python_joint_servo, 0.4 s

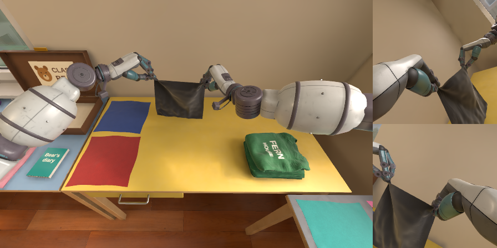R joints 105 53 -101 116 163 43 -67, 801 -81 1030, 62 38 -69, 70 12 70, 0, tips 19 53 152, 31 64 155, 4 58 154. L joints 63 49 -34 102 100 -30 -38, 804 154 1065, 45 -56 -70, -44 54 -72, 0, tips 18 -54 152, 31 -62 155, 5 -60 153. Torso joints 465. Base. Head 0 48. Camera 202 0 1423, 67 0 -74, 0 -100 0
right.servo_j([1.837, 0.918, -1.757, 2.017, 2.843, 0.743, -1.168])
right.gripper.move(0.000)
right.move_thumb(0.019, 0.053, 0.152)
right.move_index(0.031, 0.064, 0.155)
right.move_middle(0.004, 0.058, 0.154)
left.servo_j([1.096, 0.847, -0.589, 1.774, 1.749, -0.532, -0.663])
left.gripper.move(0.000)
left.move_thumb(0.018, -0.054, 0.152)
left.move_index(0.031, -0.062, 0.155)
left.move_middle(0.005, -0.060, 0.153)
torso.move(0.465)
base.move(0.000, 0.000, 0.000)
head.move(0.002, 0.837)

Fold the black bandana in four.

right.servo_j([2.054, 0.876, -1.962, 1.986, 2.859, 0.740, -1.210])
right.move_thumb(0.026, 0.085, 0.138)
right.move_index(0.028, 0.038, 0.143)
right.move_middle(0.006, 0.050, 0.148)
left.servo_j([1.123, 0.836, -0.640, 1.758, 1.636, -0.478, -0.560])
left.move_thumb(0.025, -0.085, 0.137)
left.move_index(0.028, -0.038, 0.143)
left.move_middle(0.007, -0.051, 0.148)
head.move(0.004, 0.837)
